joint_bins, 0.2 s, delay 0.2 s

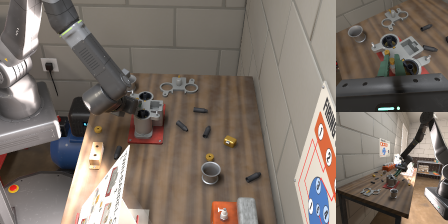R joints 50 38 100 62 60 51, 420 -215 101, 61 47 -64, 61 -79 0, 11. Torso joints 482. Base. Camera 117 -1260 1028, 28 69 -67, 93 -37 0

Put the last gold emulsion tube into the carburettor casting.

128 128 128 128 128 128 61 128 128 128 128
